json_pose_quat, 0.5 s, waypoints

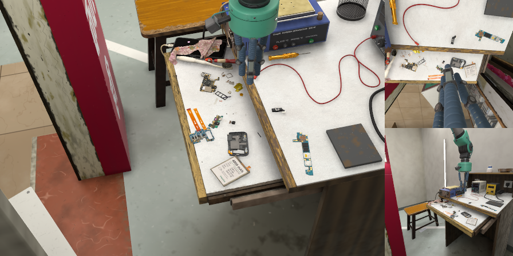R 328 759 179, 0 -1 -100, 94 34 -1, 24. Camera 883 212 904, -54 36 -76, 62 79 -6
{"arm": {"position": [0.328, 0.759, 0.179], "rotation": [0.001, 0.575, 0.818, -0.005], "gripper": 0.024}}

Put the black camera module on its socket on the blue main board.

{"arm": {"position": [0.371, 0.810, 0.100], "rotation": [0.002, 0.311, 0.950, 0.000]}}
